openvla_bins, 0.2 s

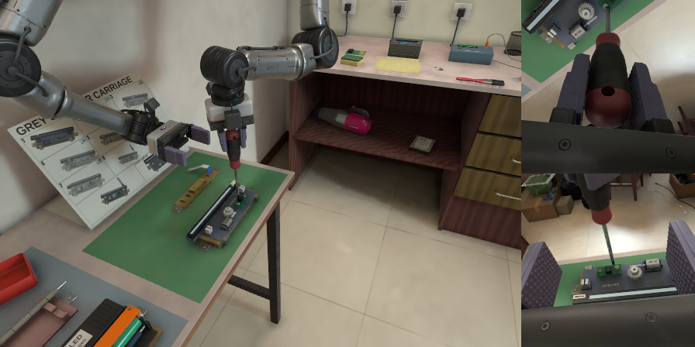R -163 -65 822, 90 30 -31, -43 55 -72, 94. L -64 -73 774, 4 80 60, 96 -20 19, 32. Base. Camera 621, -4 -80 -60

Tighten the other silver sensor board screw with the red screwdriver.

128 128 128 128 128 128 254 127 131 127 125 63 80 0 128 128 128
